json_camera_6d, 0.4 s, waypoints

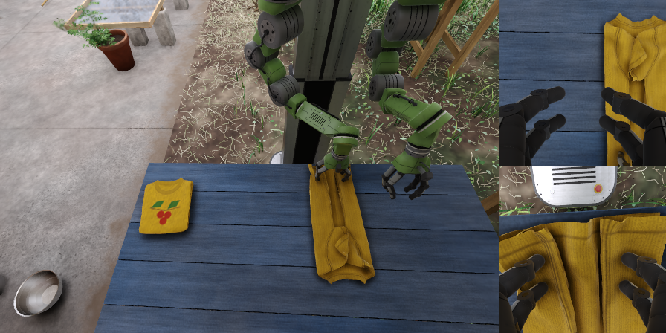R 346 38 1068, 6 55 83, 100 3 -9, 87, tips 19 -51 146, 18 52 147, -18 52 146, -18 -52 147. L 488 82 810, 4 82 57, -100 -1 8, 40, tips 19 28 146, 18 -28 147, -18 -28 146, -18 28 146. Base. Camera 1750, -6 -55 -83
{"right": {"position": [0.346, 0.038, 1.068], "rotation": [0.079, -0.832, 0.549, 0.995, 0.035, -0.091], "gripper": 0.087, "thumb": [0.019, -0.051, 0.146], "index": [0.018, 0.052, 0.147], "middle": [-0.018, 0.052, 0.146], "ring": [-0.018, -0.052, 0.147]}, "left": {"position": [0.488, 0.082, 0.810], "rotation": [-0.072, 0.572, -0.817, -0.997, -0.010, 0.081], "gripper": 0.040, "thumb": [0.019, 0.028, 0.146], "index": [0.018, -0.028, 0.147], "middle": [-0.018, -0.028, 0.146], "ring": [-0.018, 0.028, 0.146]}, "base": [0.000, 0.000, 0.000]}

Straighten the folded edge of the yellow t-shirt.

{"right": {"position": [0.342, 0.020, 1.083], "rotation": [0.069, -0.838, 0.542, 0.996, 0.027, -0.085], "gripper": 0.085, "thumb": [0.019, -0.051, 0.147], "index": [0.018, 0.051, 0.147], "middle": [-0.018, 0.052, 0.147], "ring": [-0.018, -0.051, 0.147]}, "left": {"position": [0.488, 0.082, 0.810], "rotation": [-0.072, 0.572, -0.817, -0.997, -0.009, 0.082], "gripper": 0.040, "thumb": [0.019, 0.029, 0.146], "index": [0.018, -0.029, 0.146], "middle": [-0.018, -0.029, 0.146], "ring": [-0.018, 0.029, 0.146]}, "base": [0.000, 0.000, 0.000]}
